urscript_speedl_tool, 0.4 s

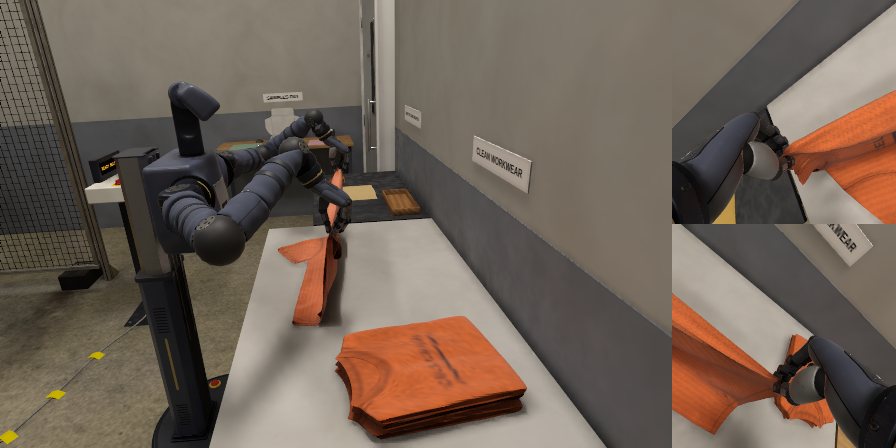R -26 395 1004, -10 99 0, 99 10 6, 1, tips 15 34 125, 22 50 126, 5 51 126, -12 47 122, -28 49 109. L -11 395 1626, -11 99 -1, -99 -11 -6, 1, tips 16 -37 124, 20 -55 125, 5 -51 127, -12 -47 122, -27 -49 109. Base. Camera 1499, -2 36 93, 100 5 0

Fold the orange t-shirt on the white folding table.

speedl(in_tool([0.000, 0.000, 0.000, 0.00, 0.00, 0.00]), a=5) # right
rq_move(255) # right
set_thumb([0.000, 0.000, 0.000]) # right
set_index([0.000, 0.000, 0.000]) # right
set_middle([0.000, 0.000, 0.000]) # right
set_ring([0.000, 0.000, 0.000]) # right
set_little([0.000, 0.000, 0.000]) # right
speedl(in_tool([0.000, 0.001, 0.000, 0.00, 0.00, 0.00]), a=5) # left
rq_move(254) # left
set_thumb([0.000, 0.000, 0.000]) # left
set_index([0.000, 0.000, 0.000]) # left
set_middle([0.000, 0.000, 0.000]) # left
set_ring([0.000, 0.000, 0.000]) # left
set_little([0.000, 0.000, 0.000]) # left
set_base([0.000, 0.000, 0.000])
